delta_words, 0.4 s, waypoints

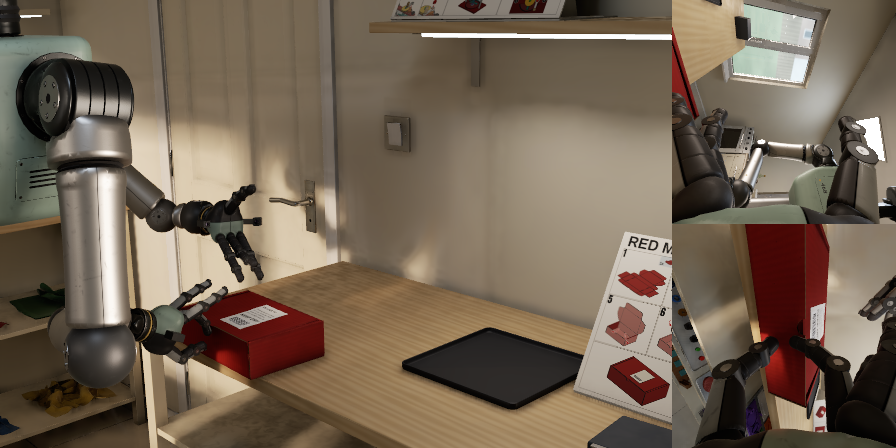R -278 625 1657, 57 44 70, 34 -90 29, 11, tips 0 -15 145, 23 102 129, 0 14 147, -23 100 131. L -183 431 1756, 58 -9 -81, 1 -99 12, 126, tips 0 76 145, 23 -103 129, 0 -74 146, -23 -102 130. Base. Camera 685, -1 24 97, 100 3 0

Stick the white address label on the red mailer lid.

R right 23 down 2 away 19 tipaway 0 open 1t500500500i500500500m500500500r500503497 L up 2 near 2 tipaway 2 cw 2 tipright 3t500500500i500500500m500500500r500498498 B500500500
